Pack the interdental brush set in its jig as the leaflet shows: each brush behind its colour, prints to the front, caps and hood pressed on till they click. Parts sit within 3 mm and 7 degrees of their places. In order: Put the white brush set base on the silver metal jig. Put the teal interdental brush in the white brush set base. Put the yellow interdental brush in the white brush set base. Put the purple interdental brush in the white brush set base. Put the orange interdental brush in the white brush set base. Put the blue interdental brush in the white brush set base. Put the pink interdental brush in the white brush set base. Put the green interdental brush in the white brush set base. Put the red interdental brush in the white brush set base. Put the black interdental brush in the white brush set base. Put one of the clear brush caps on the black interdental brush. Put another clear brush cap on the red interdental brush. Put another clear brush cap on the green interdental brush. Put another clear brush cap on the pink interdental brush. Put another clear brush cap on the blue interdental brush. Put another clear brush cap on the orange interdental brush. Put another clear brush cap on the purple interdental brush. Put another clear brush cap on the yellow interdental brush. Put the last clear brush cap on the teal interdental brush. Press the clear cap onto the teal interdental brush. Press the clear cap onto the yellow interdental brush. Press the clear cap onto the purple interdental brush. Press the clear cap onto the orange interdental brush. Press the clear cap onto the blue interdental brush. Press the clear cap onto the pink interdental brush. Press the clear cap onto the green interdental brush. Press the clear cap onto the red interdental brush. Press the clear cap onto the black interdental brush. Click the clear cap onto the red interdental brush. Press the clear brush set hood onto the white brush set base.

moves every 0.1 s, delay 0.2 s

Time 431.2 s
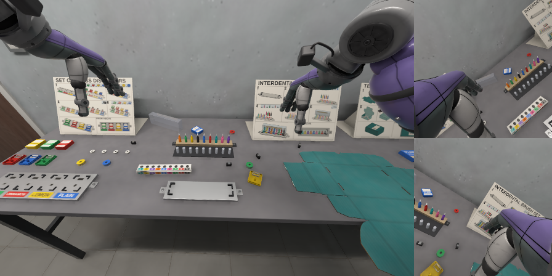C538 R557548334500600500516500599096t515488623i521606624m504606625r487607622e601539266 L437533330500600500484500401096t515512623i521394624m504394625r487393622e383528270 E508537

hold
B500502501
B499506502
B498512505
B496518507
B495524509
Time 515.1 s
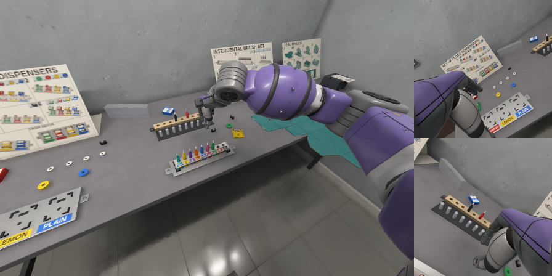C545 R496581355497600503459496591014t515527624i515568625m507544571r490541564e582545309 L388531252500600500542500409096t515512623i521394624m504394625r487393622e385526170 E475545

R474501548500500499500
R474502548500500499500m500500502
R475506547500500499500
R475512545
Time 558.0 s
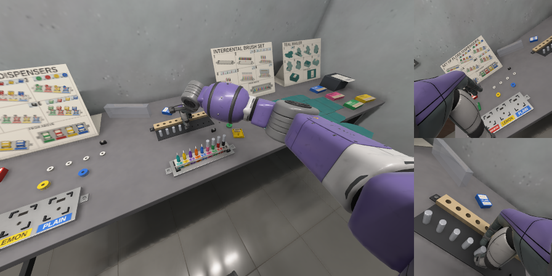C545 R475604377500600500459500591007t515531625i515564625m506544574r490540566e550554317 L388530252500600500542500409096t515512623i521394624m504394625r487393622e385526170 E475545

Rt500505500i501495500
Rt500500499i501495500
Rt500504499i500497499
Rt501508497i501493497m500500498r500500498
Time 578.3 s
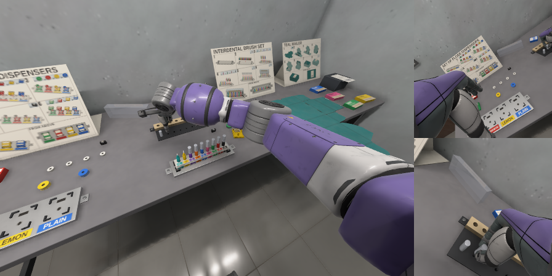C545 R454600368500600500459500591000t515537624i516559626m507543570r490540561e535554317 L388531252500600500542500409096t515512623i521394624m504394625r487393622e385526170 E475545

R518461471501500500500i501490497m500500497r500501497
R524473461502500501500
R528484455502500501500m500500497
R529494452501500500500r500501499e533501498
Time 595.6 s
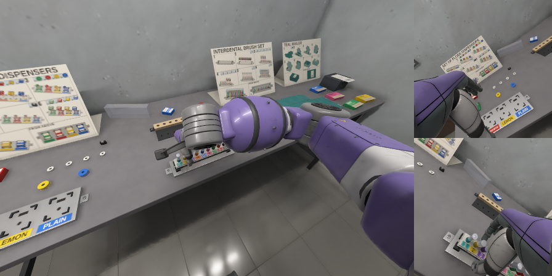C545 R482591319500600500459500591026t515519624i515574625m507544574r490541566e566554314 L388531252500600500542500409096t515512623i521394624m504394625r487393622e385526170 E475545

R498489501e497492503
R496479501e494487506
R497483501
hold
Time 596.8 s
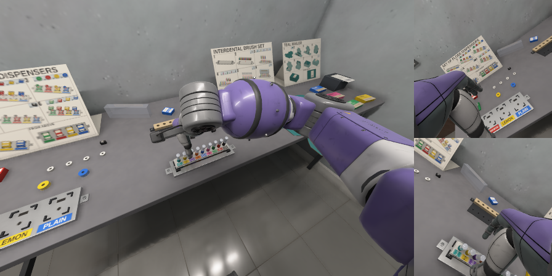C545 R482582323500600500459500591040t515509624i515585626m507544574r490541566e565549316 L388531252500600500542500409096t515512623i521394624m504394625r487393622e385526170 E475545

R507502545
R506509544
R506519538e507503497
R504531524e506508496
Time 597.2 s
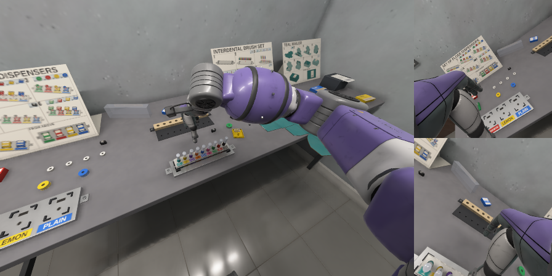C545 R485581341500600499459501591049t515503624i515590626m507544574r490541566e569548315 L388531252500600500542500409096t515512623i521394624m504394625r487393622e385526170 E475545

R502538510
R500536502501499500500
R500527499
R500522499
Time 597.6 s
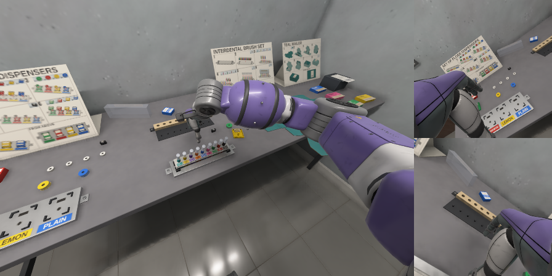C545 R486595350500600499459501591049t515503624i515590626m507544574r490541566e571551313 L388531252500600500542500409096t515512623i521394624m504394625r487393622e385526170 E475545

R500516500
R500509500
hold
hold
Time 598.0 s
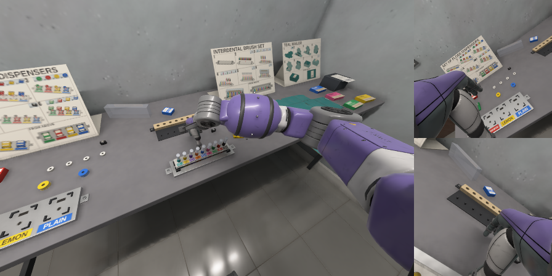C545 R486603350500600500459500591049t515503624i515590626m507544574r490541566e571555312 L388531252500600500542500409096t515512623i521394624m504394625r487393622e385526170 E475545

R501500497
R503500495
R503500495
R502499495
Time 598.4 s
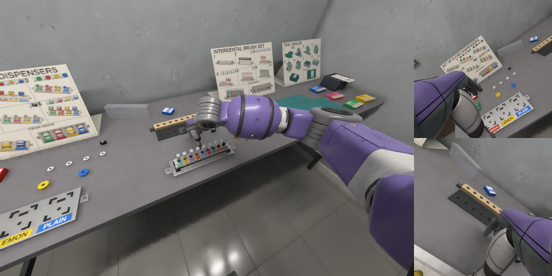C545 R487603349500600500459500591049t515503624i515590626m507544574r490541566e571556312 L388531252500600500542500409096t515512623i521394624m504394625r487393622e385526170 E475545

R502500496
R502500497
R501501498
hold
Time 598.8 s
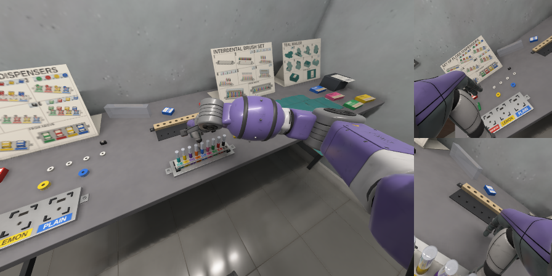C545 R488603348500600500459500591047t515505625i515590626m507544574r490541566e573556311 L388531252500600500542500409096t515512623i521394624m504394625r487393622e385526170 E475545

R500502499t500497500
R500502499t500496500
R500503499t500495500
R500504500
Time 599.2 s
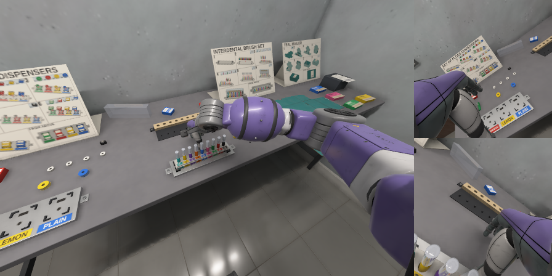C545 R488604347500600500459500591046t515506625i515590626m507544574r490541566e573556311 L388531252500600500542500409096t515512623i521394624m504394625r487393622e385526170 E475545

R500504500t500494499
R500503500500500501500
R500502500t501493499
R499501501t501493499
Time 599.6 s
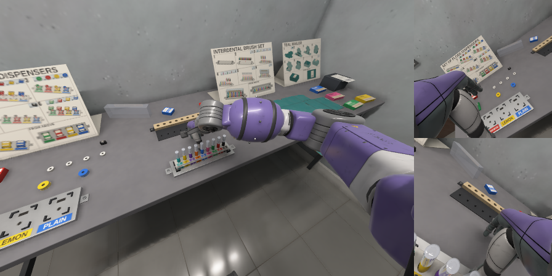C545 R488605348500600500459500591046t515506625i515590626m507544574r490541566e573557311 L388531252500600500542500409096t515512623i521394624m504394625r487393622e385526170 E475545

R499500502
R498499503
hold
hold
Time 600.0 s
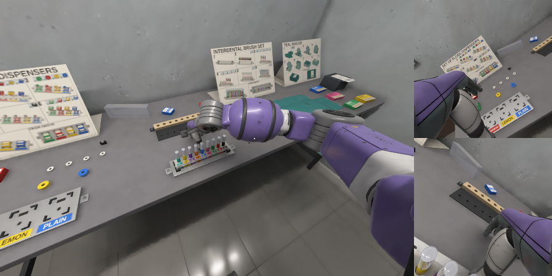C545 R487605348499600500459500591050t515502624i515590626m507544574r490541566e573557311 L388531252500600500542500409096t515512623i521394624m504394625r487393622e385526170 E475545

hold
R499496503t500506501i500495500
R498491506t500513501i500490500
R498479505t500514501i500489500e497488505
R499469502t500511500i500490500
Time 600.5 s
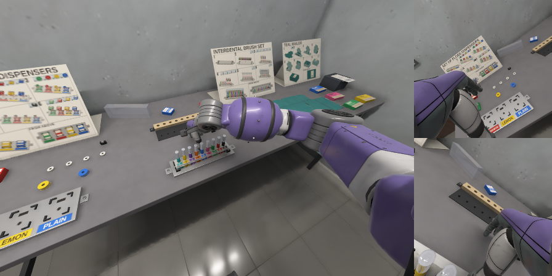C545 R487604349499600500459500591051t515501624i515589626m507544574r490541566e572557311 L388531252500600500542500409096t515512623i521394624m504394625r487393622e385526170 E475545

R500460500t500508500i500495500
R500457497t500501499i500496499
R498466484t501514498i502483497m500500498r501500498
R495481468t500502500i500499500m499500500r501500500
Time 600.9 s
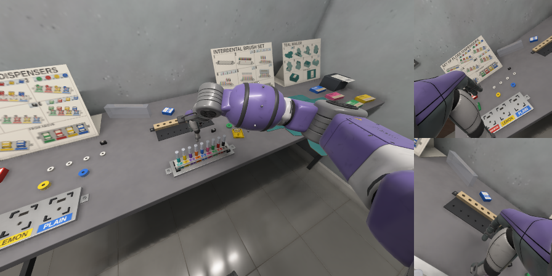C545 R486592350499600500459499591030t515516625i515576626m507544574r490541566e571551313 L388531252500600500542500409096t515512623i521394624m504394625r487393622e385526170 E475545

R493491457t500508499i500493499m500500499r500500499e493497503
R492497455t499495500i499508501m500500501r500500501e490500503
R492501455t499496500m500500501e487503503
R493504458
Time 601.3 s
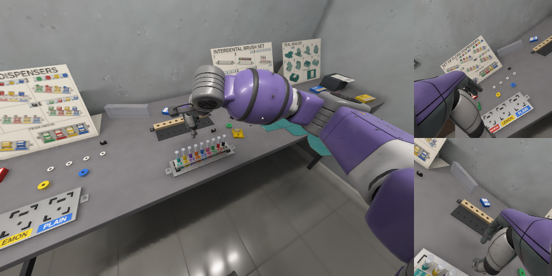C545 R484582339499600500459499591019t516522624i516570625m506544573r490541565e570548314 L388531252500600500542500409096t515512623i521394624m504394625r487393622e385526170 E475545

R495507470
R497509482
R499507492
hold
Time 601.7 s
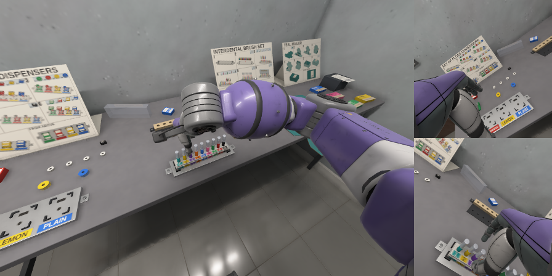C545 R481583322499600501459499591025t515519624i515574625m506544574r490541566e565550315 L388531252500600500542500409096t515512623i521394624m504394625r487393622e385526170 E475545

hold
hold
R499501500499500499500
R499503499
R500505499
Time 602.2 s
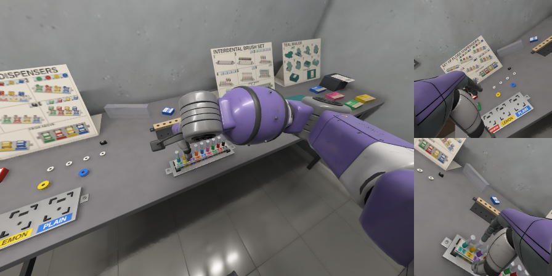C545 R481585320499600500459500591026t515519624i515574625m506544574r490541566e564551315 L388531252500600500542500409096t515512623i521394624m504394625r487393622e385526170 E475545

R501506499
R502509499
R503514498
R503514498
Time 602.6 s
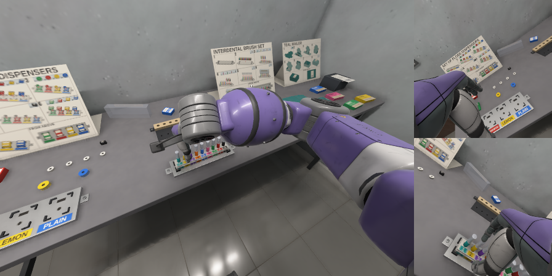C545 R481586320500600500459500591026t515519624i515574625m506544574r490541566e564552315 L388531252500600500542500409096t515512623i521394624m504394625r487393622e385526170 E475545

Ri499501501
hold
hold
hold
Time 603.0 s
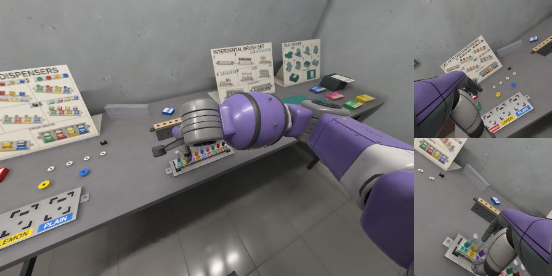C545 R481587320498600502459497591025t515519624i515574624m506544574r490541566e565553315 L388531252500600500542500409096t515512623i521394624m504394625r487393622e385526171 E475545

R504511500i499501502
R502503501
R502495502
R509495506
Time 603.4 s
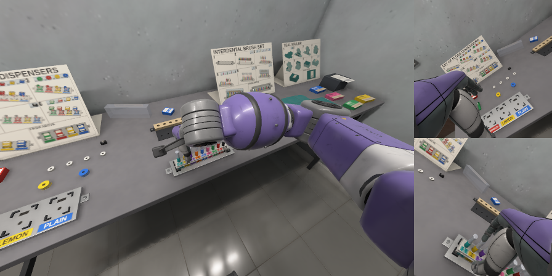C545 R481587320498600502458497591026t515518624i515575625m506544574r490541566e565553315 L388531252500600500542500409096t515512623i521394624m504394625r487393622e385526171 E475545

R517496509e520490497
R514499506i500499499e516493497
R505499502
hold
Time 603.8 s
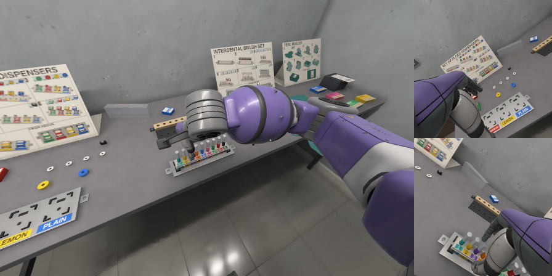C545 R485585321500600500459500591027t515518624i514576627m506544574r490541566e569550314 L388531252500600500542500409096t515512623i521394624m504394625r487393622e385526170 E475545

hold
R501502500
R501503500501500500500
R501505500
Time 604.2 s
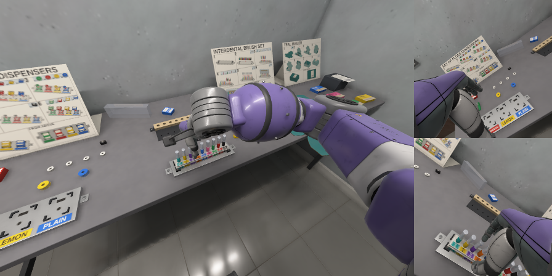C545 R486585322500600499459501591026t515518624i515575626m506544574r490541566e570550314 L388531252500600500542500409096t515512623i521394624m504394625r487393622e385526170 E475545

R501507500
R502510499
R503513498
R504514498i501498500
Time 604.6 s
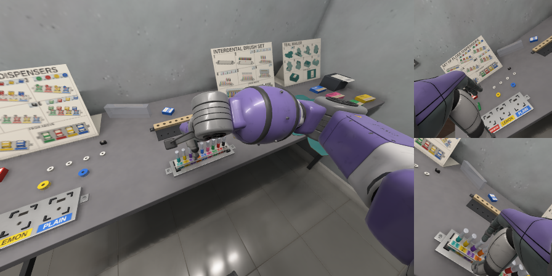C545 R486586322500600501459499591026t515518624i514575626m506544574r490541566e571551314 L388531252500600500542500409096t515512623i521394624m504394625r487393622e385526170 E475545

R504515497i501496500
R504515497i501494500
R503513498i501492500
R501504499i502490500
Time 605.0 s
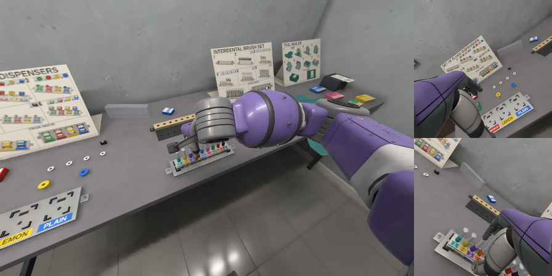C545 R487587322498600504459496591029t515518624i514580625m506544574r490541566e572552313 L388531252500600500542500409096t515512623i521394624m504394625r487393622e385526171 E475545

R500495501i502489500
R507493506i502489500
R516495509i500496500
R514498506i499502500
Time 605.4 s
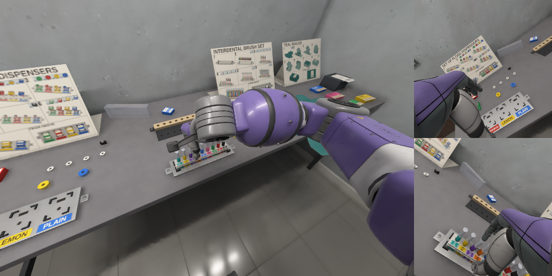C545 R487586322499600502459498591026t515518624i515574625m506544574r490541566e571551313 L388531252500600500542500409096t515512623i521394624m504394625r487393622e385526170 E475545

Ri499505500
hold
hold
R490500496
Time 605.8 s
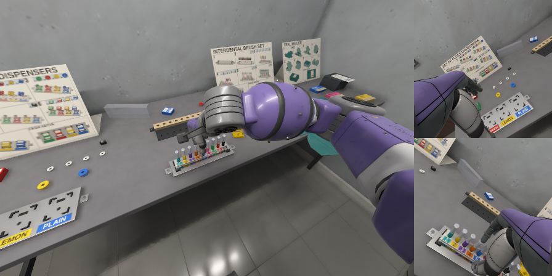C545 R492584324500600500459500591025t515519624i515572625m506544574r490541566e576549311 L388530252500600500542500409096t515512623i521394624m504394625r487393622e385526170 E475545

R481500493e478500509
R485500494e482501506
Re493500502
R500500500
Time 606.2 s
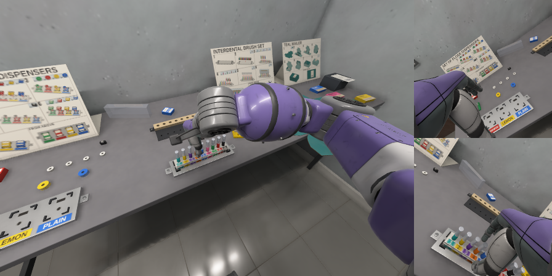C545 R488585323500600500459500591026t515519624i515575625m506544574r490541566e572549313 L388531252500600500542500409096t515512623i521394624m504394625r487393622e385526170 E475545

hold
R500500500
R500501499
R501503499499500500500
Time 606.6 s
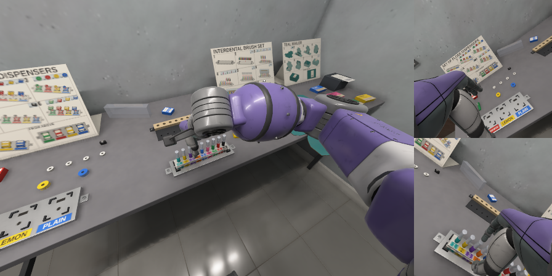C545 R486584322500600500459500591026t515519624i515575625m506544574r490541566e570549314 L388530252500600500542500409096t515512623i521394624m504394625r487393622e385526170 E475545

R501505499
R501507500
R502510499
R504514498
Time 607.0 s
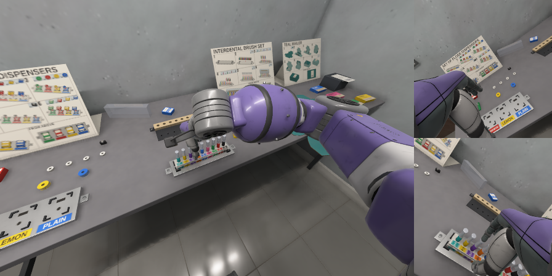C545 R487586322500600499459500591026t515519624i515574625m506544574r490541566e571550314 L388530252500600500542500409096t515512623i521394624m504394625r487393622e385526170 E475545

R504513498
Ri499501501
R503513499
hold
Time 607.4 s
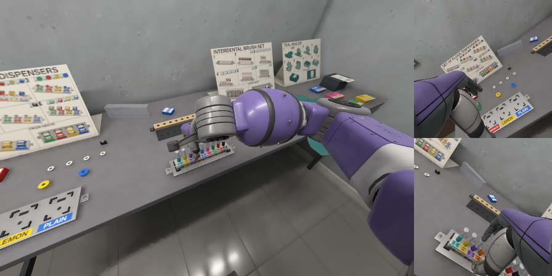C545 R487586322498600502459497591026t515519624i515574625m506544574r490541566e572551313 L388531252500600500542500409096t515512623i521394624m504394625r487393622e385526171 E475545

R503513499497501497500
hold
R503509500
R501500501i499500501
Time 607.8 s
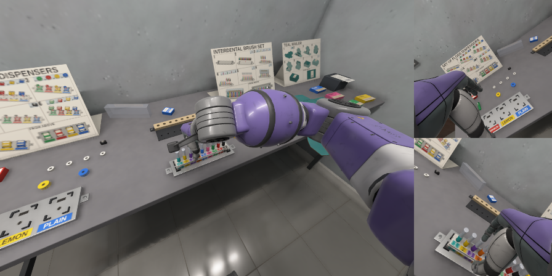C545 R487586322498600503459497591026t515519624i515575625m506544574r490541566e572551313 L388531252500600500542500409096t515512623i521394624m504394625r487393622e385526171 E475545

R502493503
R510493507
R517496509i500499500
R513499506
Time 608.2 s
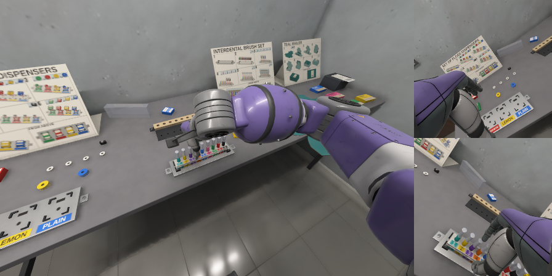C545 R488585322500600500459500591026t515519624i514576626m506544574r490541566e571550313 L388530252500600500542500409096t515512623i521394624m504394625r487393622e385526170 E475545

hold
hold
hold
R499501499
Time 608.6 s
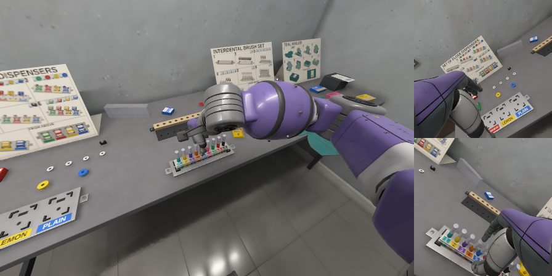C545 R492584324500600500459500591026t515519624i514575626m506544574r490541566e577549311 L388530252500600500542500409096t515512623i521394624m504394625r487393622e385526170 E475545

R499503498500499500500
R500506498
R501508499
R502510499
